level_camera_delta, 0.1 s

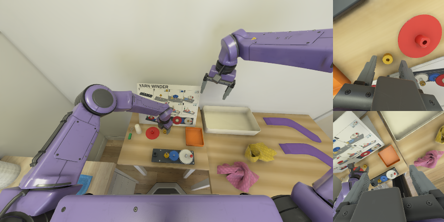R 224 365 395, 0 100 0, 91 0 -42, 94. L -13 687 374, -1 100 1, -77 -1 64, 54. Base. Head 0 52. Camera 728, 0 79 62, 100 0 0

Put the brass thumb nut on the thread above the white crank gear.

R501500499 L500507501500496500500
